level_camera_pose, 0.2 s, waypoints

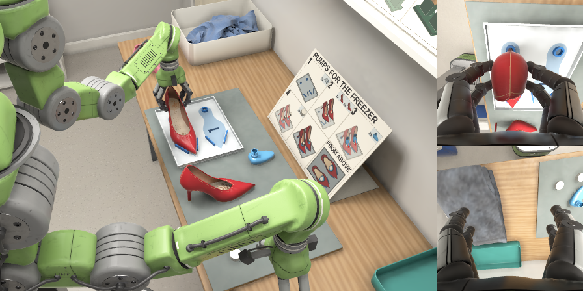R 122 786 386, 0 100 0, -26 0 97, 126, tips 18 -74 147, 18 74 147, -18 74 147, -18 -74 147. L -157 935 1104, 1 100 -4, 94 0 35, 46, tips 19 30 146, 18 -31 146, -18 -32 146, -18 32 146. Base. Camera 1041, 0 72 69, 100 0 0
R530696346500600500474500597126t500500500i500500500m500500500r500500500 L461734526501600496594500535046t500500500i500500500m500500500r500500500 B500500500

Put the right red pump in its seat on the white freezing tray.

L461734526501600496594500535041t500501500
